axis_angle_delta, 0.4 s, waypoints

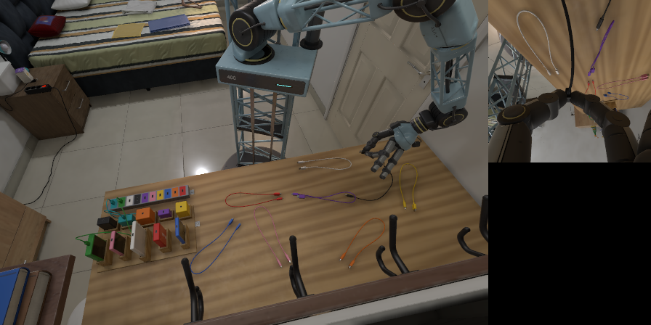R 175 534 233, 16 -60 -78, 98 15 8, 2, tips 0 -15 175, 30 125 157, 0 10 177, -30 126 155. Camera 904 253 1016, -54 -21 -81, -31 95 -4

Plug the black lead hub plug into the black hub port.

position: -0.8 1.0 14.8; rotation: -0.30 0.95 -0.05 0.7; gripper: 0.0; thumb: 0.0 3.0 -1.7; index: 0.0 0.0 0.0; middle: 0.0 -4.5 -3.1; ring: 0.0 0.0 0.0
